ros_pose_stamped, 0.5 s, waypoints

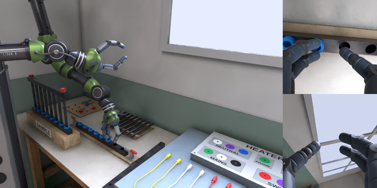R 404 -222 502, 97 0 25, -25 0 97, 30, tips 0 -24 146, 12 23 147, -12 23 147. L 380 -121 61, 0 0 -100, 48 -88 0, 30, tips 0 24 146, 12 -23 146, -12 -23 146. Base. Camera 191 -1000 619, 34 88 -34, 94 -35 3
right_pose: {position: {x: 0.4042, y: -0.2221, z: 0.5016}, orientation: {x: 0.433, y: 0.431, z: 0.559, w: 0.561}}
right_gripper: {position: 0.0300}
right_thumb: {thumb_x: 0.0000, thumb_y: -0.0242, thumb_z: 0.1457}
right_index: {index_x: 0.0115, index_y: 0.0229, index_z: 0.1467}
right_middle: {middle_x: -0.0115, middle_y: 0.0229, middle_z: 0.1467}
left_pose: {position: {x: 0.3797, y: -0.1206, z: 0.0612}, orientation: {x: -0.969, y: -0.246, z: 0.002, w: 0.001}}
left_gripper: {position: 0.0304}
left_thumb: {thumb_x: 0.0000, thumb_y: 0.0244, thumb_z: 0.1457}
left_index: {index_x: 0.0115, index_y: -0.0233, index_z: 0.1459}
left_middle: {middle_x: -0.0115, middle_y: -0.0231, middle_z: 0.1460}
base: {forward: 0.0000, left: 0.0000, turn_left: 0.000}

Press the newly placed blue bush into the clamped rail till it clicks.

right_pose: {position: {x: 0.4030, y: -0.2214, z: 0.5021}, orientation: {x: 0.433, y: 0.431, z: 0.559, w: 0.561}}
right_thumb: {thumb_x: 0.0000, thumb_y: -0.0245, thumb_z: 0.1458}
right_index: {index_x: 0.0115, index_y: 0.0232, index_z: 0.1468}
right_middle: {middle_x: -0.0115, middle_y: 0.0232, middle_z: 0.1468}
left_pose: {position: {x: 0.3780, y: -0.1199, z: 0.0482}, orientation: {x: -0.969, y: -0.246, z: 0.000, w: 0.000}}
left_gripper: {position: 0.0302}
left_thumb: {thumb_x: 0.0000, thumb_y: 0.0246, thumb_z: 0.1456}
left_index: {index_x: 0.0115, index_y: -0.0233, index_z: 0.1468}
left_middle: {middle_x: -0.0115, middle_y: -0.0230, middle_z: 0.1462}
